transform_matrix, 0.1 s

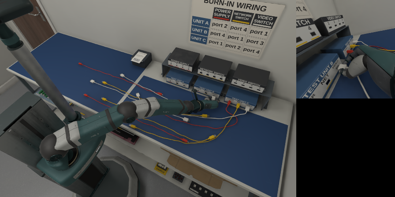R 554 716 891, -6 86 -51, 100 7 -1, 7, tips 16 32 124, 16 63 125, 6 45 63. Base. Camera 629 -45 1819, -37 50 -78, 86 49 -10
matrix: -0.030 0.998 -0.063 0.554 0.505 0.070 0.860 0.716 0.862 -0.006 -0.506 0.891; gripper: 0.007; thumb: 0.016 0.032 0.124; index: 0.016 0.063 0.125; middle: 0.006 0.045 0.063
base: 0.000 0.000 0.000

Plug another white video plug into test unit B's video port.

matrix: -0.030 0.998 -0.063 0.553 0.505 0.070 0.860 0.716 0.862 -0.006 -0.506 0.891; gripper: 0.000; thumb: 0.018 0.048 0.119; index: 0.018 0.048 0.120; middle: 0.006 0.044 0.064
